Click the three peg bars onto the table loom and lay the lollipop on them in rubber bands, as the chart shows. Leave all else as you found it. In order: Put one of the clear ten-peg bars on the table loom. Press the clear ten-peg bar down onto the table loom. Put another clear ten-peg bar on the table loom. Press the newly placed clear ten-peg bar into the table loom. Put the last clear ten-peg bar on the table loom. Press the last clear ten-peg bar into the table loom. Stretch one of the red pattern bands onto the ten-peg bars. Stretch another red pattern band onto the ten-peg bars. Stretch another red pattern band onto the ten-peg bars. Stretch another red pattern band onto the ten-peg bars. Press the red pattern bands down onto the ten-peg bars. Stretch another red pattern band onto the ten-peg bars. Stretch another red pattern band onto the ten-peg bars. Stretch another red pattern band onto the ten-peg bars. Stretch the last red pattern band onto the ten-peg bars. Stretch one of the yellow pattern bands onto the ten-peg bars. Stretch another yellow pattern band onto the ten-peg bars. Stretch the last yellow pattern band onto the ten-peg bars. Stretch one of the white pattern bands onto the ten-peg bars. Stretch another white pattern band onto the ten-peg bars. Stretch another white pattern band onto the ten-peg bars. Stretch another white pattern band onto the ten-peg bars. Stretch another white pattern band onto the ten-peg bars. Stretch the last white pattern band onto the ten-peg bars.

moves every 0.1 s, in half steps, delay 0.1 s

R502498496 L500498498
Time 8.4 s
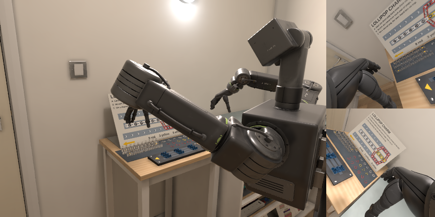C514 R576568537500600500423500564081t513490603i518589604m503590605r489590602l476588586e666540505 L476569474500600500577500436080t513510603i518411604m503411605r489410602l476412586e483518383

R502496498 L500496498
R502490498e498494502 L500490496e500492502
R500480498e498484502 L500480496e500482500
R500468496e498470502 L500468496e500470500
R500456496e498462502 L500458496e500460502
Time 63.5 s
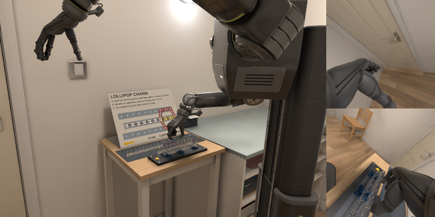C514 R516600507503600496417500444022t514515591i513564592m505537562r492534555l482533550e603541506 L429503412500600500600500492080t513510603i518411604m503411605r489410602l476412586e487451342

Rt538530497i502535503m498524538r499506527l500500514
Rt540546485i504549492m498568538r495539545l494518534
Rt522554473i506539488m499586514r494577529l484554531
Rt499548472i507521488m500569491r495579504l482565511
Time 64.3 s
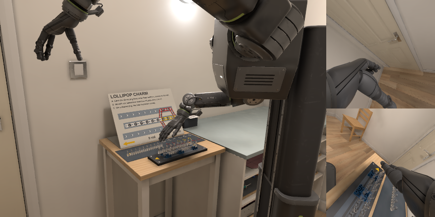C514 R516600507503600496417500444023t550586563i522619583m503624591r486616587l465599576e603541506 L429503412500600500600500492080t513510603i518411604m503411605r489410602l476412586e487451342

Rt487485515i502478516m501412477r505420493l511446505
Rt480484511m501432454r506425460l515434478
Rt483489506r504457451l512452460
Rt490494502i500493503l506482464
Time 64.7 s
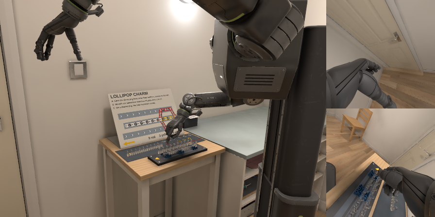C514 R516600507503600496417500444000t533570578i524598599m504534569r491533572l477537573e603541506 L429503412500600500600500492080t513510603i518411604m503411605r489410602l476412586e487451342

Rt497498500m500500494l503499486
Rt500498501m500501495r500500495l501501496
R506500504498500498500t500499500r500501496l501501498
R512500514498500494500
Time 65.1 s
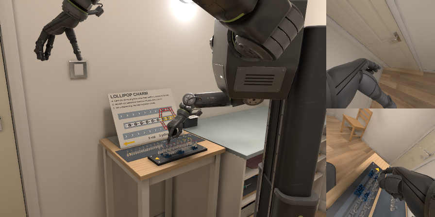C514 R516600507503600496417500444000t528567579i524593601m505533556r492531552l482531548e603541506 L429503412500600500600500492080t513510603i518411604m503411605r489410602l476412586e487451342

R523500534496500488500
R537500557492500480500
R545502573490500476500
R549502577488500474500e487458562
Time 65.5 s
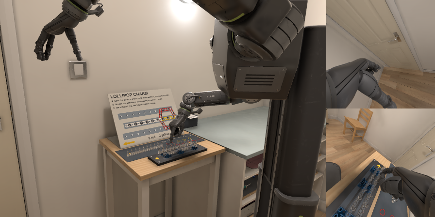C514 R520600512508599494417504444000t527566579i524593601m505534554r492532549l482532546e603539509 L429503412500600500600500492080t513510603i518411604m503411605r489410602l476412586e487451342

R545504567490500476500e487454564
R537506555492500480500
R529514538496500486500
R520526520498500490500
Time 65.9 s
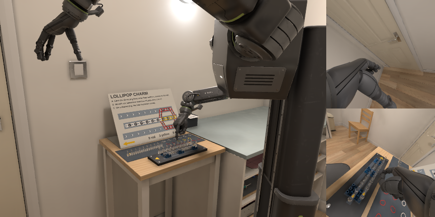C514 R527601523522597487418511444000t527566579i524593601m505534554r492532549l482532546e601533518 L429503412500600500600500492080t513510603i518411604m503411605r489410602l476412586e487451342

R514536506
R508540498
R506536494
R506524492
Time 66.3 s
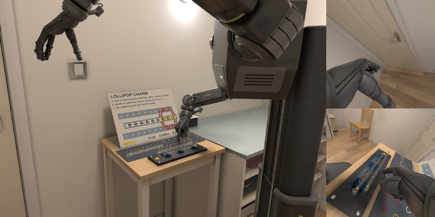C514 R530607526526596486419514444000t527566579i524593601m505534554r492532549l482532546e598534519 L429503412500600500600500492080t513510603i518411604m503411605r489410602l476412586e487451342

R506514492
R506504492
R506500492
R506498492
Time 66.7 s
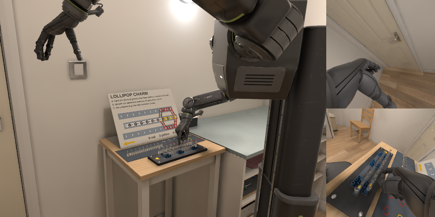C514 R531609525526596486419514444000t527566579i524593601m505534554r492532549l482532546e598535518 L429503412500600500600500492080t513510603i518411604m503411605r489410602l476412586e487451342

hold
R506500494
hold
R506500494
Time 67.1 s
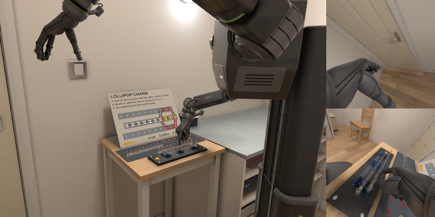C514 R531610524526596486419514444000t527566579i524593601m505534554r492532549l482532546e599535518 L429503412500600500600500492080t513510603i518411604m503411605r489410602l476412586e487451342

R506498496
R506498498i500499501
R508498500i501499501
R508500500
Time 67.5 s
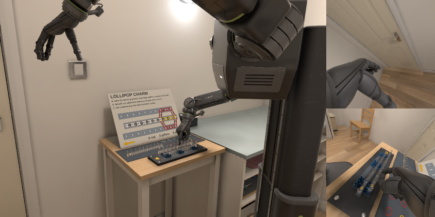C514 R532609524526596486419514444000t527566579i523593602m505534554r492532549l482532546e599535518 L429503412500600500600500492080t513510603i518411604m503411605r489410602l476412586e487451342

R508500500
R508500500i502499500
R506500502
R506500502
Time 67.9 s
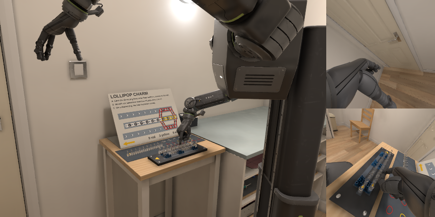C514 R533610524526596486418514444000t527566579i523594601m505534554r492532549l482532546e600534517 L429503412500600500600500492080t513510603i518411604m503411605r489410602l476412586e487451342

R502498504i503497501
R500498504i502496501
R498494506i502496501
R496490506
